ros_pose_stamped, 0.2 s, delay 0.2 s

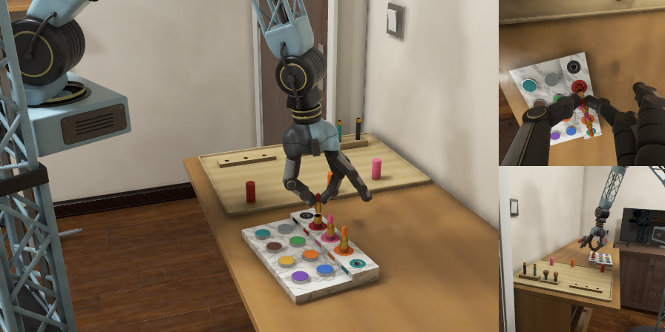R 441 -407 106, 10 -7 -99, 83 -54 12, 4, tips 0 -14 175, 30 98 176, 0 14 176, -30 98 176. Camera -374 -1220 690, 56 72 -41, 78 -63 -4
pose: {position: {x: 0.4410, y: -0.4072, z: 0.1062}, orientation: {x: 0.877, y: 0.477, z: 0.027, w: 0.053}}
gripper: {position: 0.0039}
thumb: {thumb_x: 0.0000, thumb_y: -0.0136, thumb_z: 0.1746}
index: {index_x: 0.0303, index_y: 0.0980, index_z: 0.1755}
middle: {middle_x: 0.0000, middle_y: 0.0136, middle_z: 0.1763}
ring: {ring_x: -0.0303, ring_y: 0.0980, ring_z: 0.1755}

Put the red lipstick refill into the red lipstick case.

pose: {position: {x: 0.4419, y: -0.4063, z: 0.0959}, orientation: {x: 0.878, y: 0.477, z: 0.028, w: 0.041}}
gripper: {position: 0.0000}
thumb: {thumb_x: 0.0000, thumb_y: 0.0171, thumb_z: 0.1565}
index: {index_x: 0.0303, index_y: 0.0979, index_z: 0.1756}
middle: {middle_x: 0.0000, middle_y: -0.0315, middle_z: 0.1460}
ring: {ring_x: -0.0303, ring_y: 0.0979, ring_z: 0.1756}
